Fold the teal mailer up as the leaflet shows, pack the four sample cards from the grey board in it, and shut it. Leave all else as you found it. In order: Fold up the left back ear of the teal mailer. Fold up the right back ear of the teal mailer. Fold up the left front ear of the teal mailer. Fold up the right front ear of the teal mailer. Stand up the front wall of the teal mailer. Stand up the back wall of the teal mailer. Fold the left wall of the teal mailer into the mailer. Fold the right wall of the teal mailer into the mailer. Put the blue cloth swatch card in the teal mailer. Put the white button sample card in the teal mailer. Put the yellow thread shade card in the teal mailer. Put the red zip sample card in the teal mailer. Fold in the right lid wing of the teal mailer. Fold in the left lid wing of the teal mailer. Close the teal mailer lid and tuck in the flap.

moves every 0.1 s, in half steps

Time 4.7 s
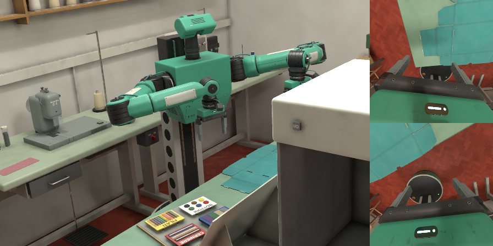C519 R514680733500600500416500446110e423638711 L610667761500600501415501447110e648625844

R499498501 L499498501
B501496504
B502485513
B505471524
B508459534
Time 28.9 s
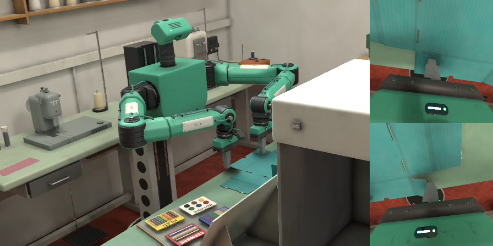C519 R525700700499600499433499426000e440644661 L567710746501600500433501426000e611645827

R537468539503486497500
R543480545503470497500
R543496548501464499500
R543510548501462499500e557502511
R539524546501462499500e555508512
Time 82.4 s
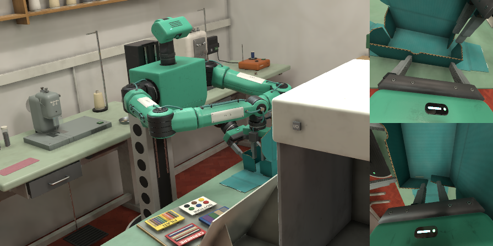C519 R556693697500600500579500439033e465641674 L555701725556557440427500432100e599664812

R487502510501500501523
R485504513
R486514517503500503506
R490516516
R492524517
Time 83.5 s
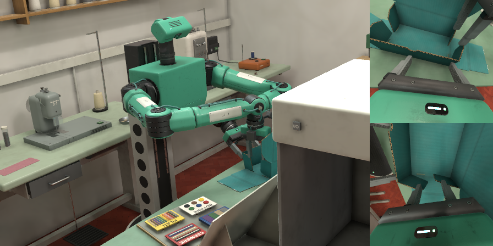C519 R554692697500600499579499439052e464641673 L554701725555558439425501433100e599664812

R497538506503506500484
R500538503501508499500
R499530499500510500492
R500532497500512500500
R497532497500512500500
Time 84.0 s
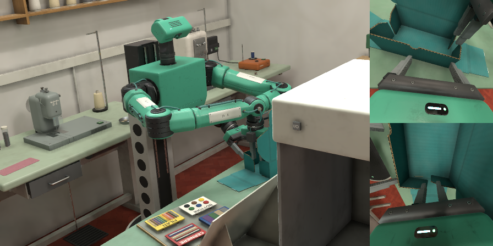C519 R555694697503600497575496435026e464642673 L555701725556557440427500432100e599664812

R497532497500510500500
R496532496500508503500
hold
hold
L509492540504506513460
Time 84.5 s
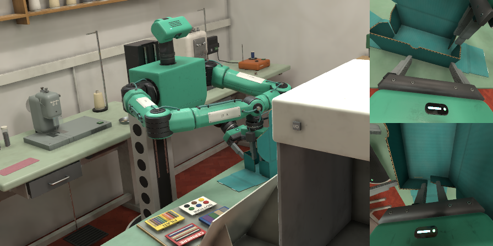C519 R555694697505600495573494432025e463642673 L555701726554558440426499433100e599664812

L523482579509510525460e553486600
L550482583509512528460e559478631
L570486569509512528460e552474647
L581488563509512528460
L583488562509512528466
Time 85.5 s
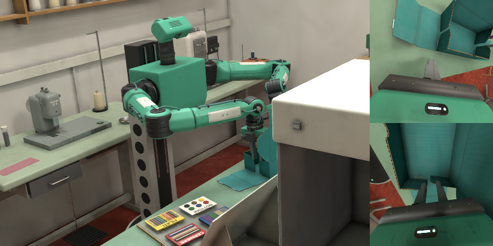C519 R555694697504600495572494431026e463642673 L596696763503583444421467447000e612652882

L590508549509512528500
L591510544509512528500
L591510536510512527500
L592514515510512527500
L590520488509512528500
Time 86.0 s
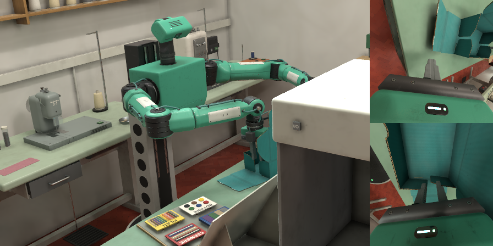C519 R555694697504600495572493431026e463642673 L622699772473584452427450453000e610653888

L586524464509512528500e519518404
L577526444510512527500e517516374
L555534425510512524500e509520354
L526536414509512523500e497522346
L485524427506506514500e493516398
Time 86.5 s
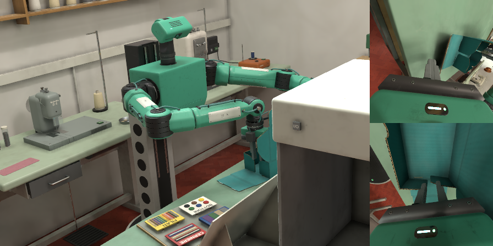C519 R555694697504600495572494431025e463642673 L636707755447576463437435457000e613659854

L453504448e497504463
L456480471501500499500
L472460480
L473450479
L466444475499498499500
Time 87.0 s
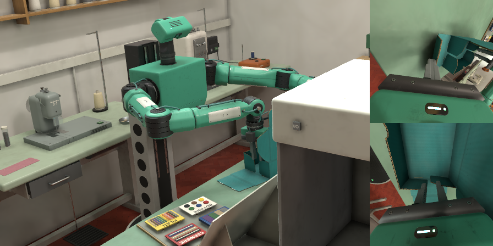C519 R555694697504600495572494431025e463642673 L627699747447577463437436456000e613657850

L454436466490490493500
L447436459482482487532
L447458459479478485500e505488538
L453482462477476486540e502498538
L459498465477476486530e500504534
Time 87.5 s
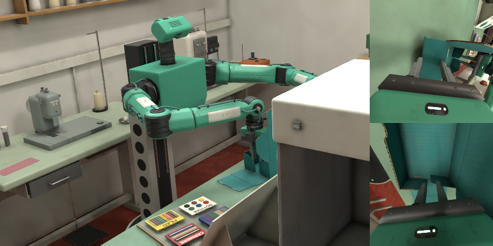C519 R555694697504600495572494431026e463642673 L614688737467574441437436456057e614653859

L462506465477478486522
L463508466477478486500
L463512469479478485500
L463516469480480483500
L466522472486482480494
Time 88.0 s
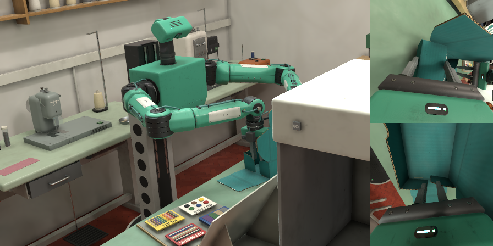C519 R556694697504600495572493431026e463642673 L605689729493563422436438455068e614654864

L469524478498490476500
L472530480511496477500
L483532486511498489500
L493532493508500500500
hold
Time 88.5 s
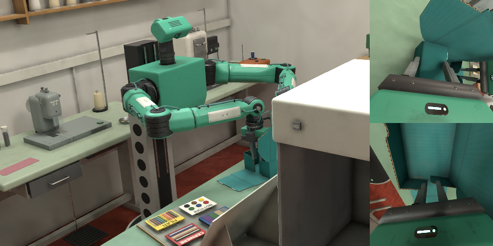C519 R555694697505600495572493431026e463642673 L601689727506564423429449452063e614653859

hold
L500512497506502503500e500492492
L503498500507502501512
L504496501508500497500
L506500503507500493500
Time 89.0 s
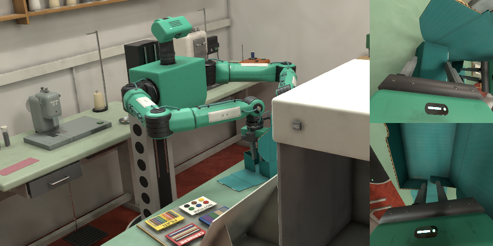C519 R555694697504600495572494431025e463642673 L602689727507567426428452450075e614650858

L504516501501500501500
L501526499496500510489
L496522496496500507500
L490512490
hold
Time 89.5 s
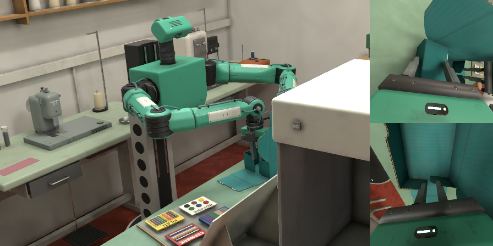C519 R555694697504600495572493431026e463642673 L601692727505566425429449451064e614653859

L493504493
hold
hold
L491508494508500489494
L490512493517500477491
L490512493520500474500
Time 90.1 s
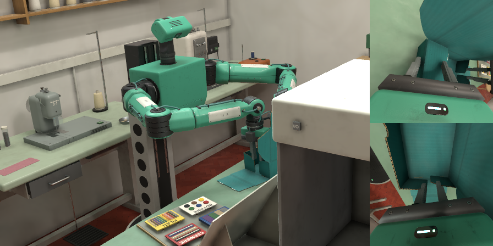C519 R555694697504600495572493431026e463642673 L601693726511569429425458448056e614652855

L491514492521500473496e498476453
L494518494521500473500e497478455
L496522496521502473493e495480456
Re504510501 L500530497521500473500
L500538497518500476496
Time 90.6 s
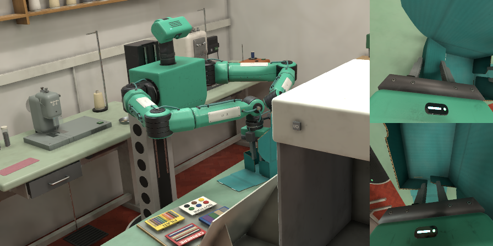C519 R555694697505600495572493431026e463641673 L600697726531576443419490443046e613646844

L503542497513500484500
L503544500507502493490
L507530504504502499490
L509518506501500501466
L517504508
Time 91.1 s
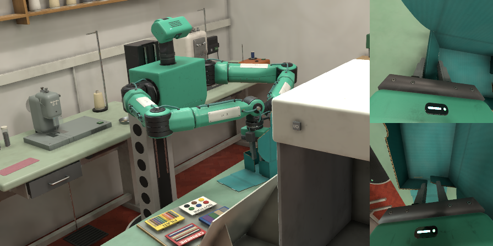C519 R555694697505600495572493431026e463641673 L601704727537576447418500443030e613648841

L520496511
L511492506
L506490503
hold
hold
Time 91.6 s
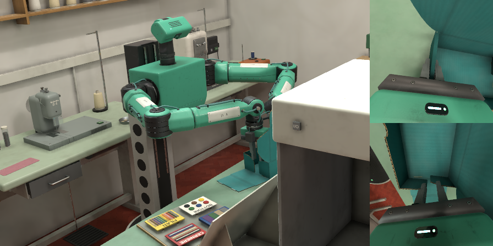C519 R555694696505600495572493431026e463641673 L603703728537577447418500443010e613647843

hold
hold
hold
hold
hold
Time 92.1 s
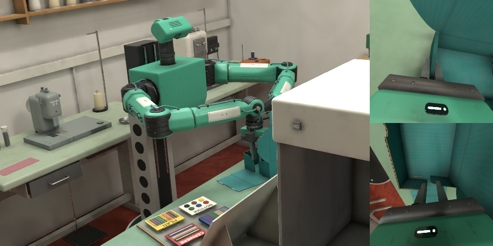C519 R555694696505600495572493431026e463641673 L603704728538576448418501442009e613647843

hold
hold
hold
L503496503
L501506501
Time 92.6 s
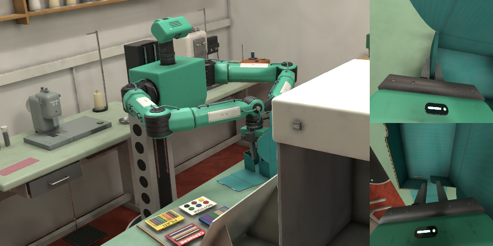C519 R555694696505600495572493431026e463641673 L604704728538576448418502442008e613647843

L499516499
L497524500
L497532500
L497540500
L497548500500502503510e499516499
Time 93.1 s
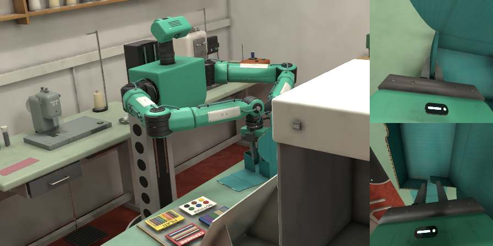C519 R555694697505600495572493431026e463641673 L604705728538576447418501442009e613649843

L497550500501502504505e499516499
L499548499
L501544499
L503546497
hold
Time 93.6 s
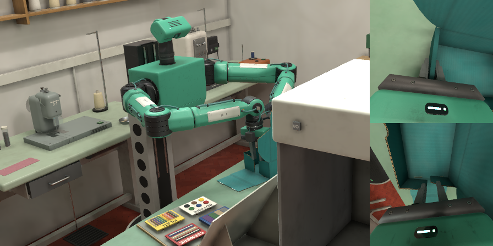C519 R555694697505600495572493431027e463641673 L603707728534579449418499443014e613648842

hold
hold
R496494499 L504530496493500493486
R494462497506504506473 L504522496
R484458493503516503500 L504518496
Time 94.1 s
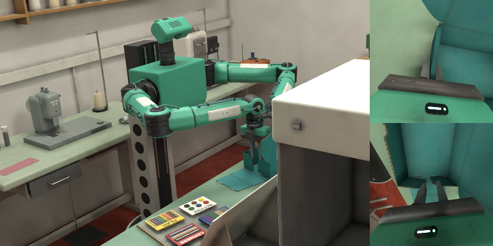C519 R555691696503600496571495430023e463640673 L603707728534580451418500443009e613648842

R470474490501530501500
R463488489503536500500e467492490
R463492489503536500500e465490490
R465496488501536501500
R466498486501534501500
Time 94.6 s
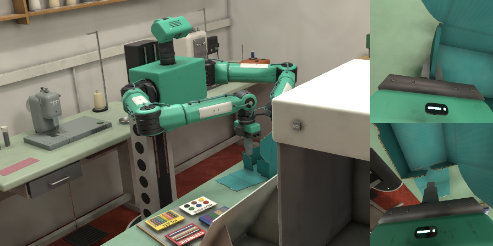C519 R545686693502600497546496411000e454637671 L603707728534579450417500444009e613648843

R467500485501534501500
R469502483501536501500
R470506482500536500500
R469508480500536500500
R470510479501536501500
